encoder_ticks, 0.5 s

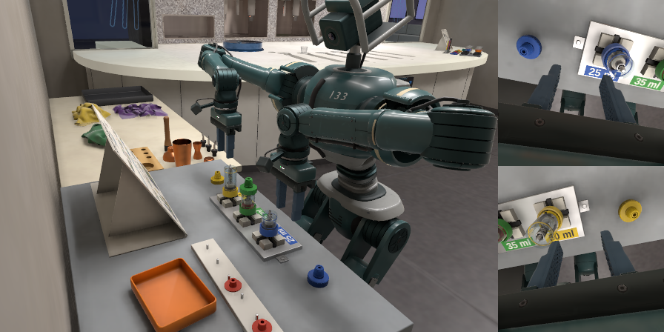R joints 113 51 -102 132 -75 86 -103, 325 -170 155, 0 -1 -100, 2 -100 1, 50. L joints 114 49 -108 133 -78 81 80, 322 165 134, 0 0 -100, 1 -100 0, 50. Torso joints 390. Base. Camera 741 735 548, -44 -80 -41, -88 47 3
3331,2631,891,3544,1191,3023,877,50,3346,2611,823,3556,1163,2965,2959,50,390,0,0,2048

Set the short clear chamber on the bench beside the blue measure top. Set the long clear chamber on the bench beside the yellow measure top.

3292,2490,879,3493,1159,2968,959,50,3284,2457,803,3492,1109,2895,3047,50,390,0,0,2048
